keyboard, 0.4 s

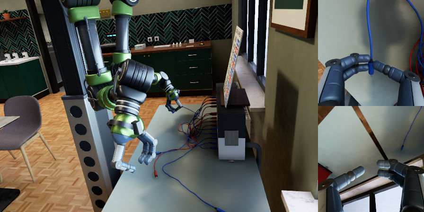R -92 360 504, 13 99 -8, 64 -2 77, 25, tips 0 -22 129, 12 20 131, -12 20 130. L 37 604 1421, 7 100 0, 75 -5 -66, 4, tips 0 11 126, 12 -10 130, -12 -10 131. Base. Camera 679, -4 36 93, 99 11 0

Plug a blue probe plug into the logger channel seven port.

L> d23 r25 w2 i10 e32 l3 x4
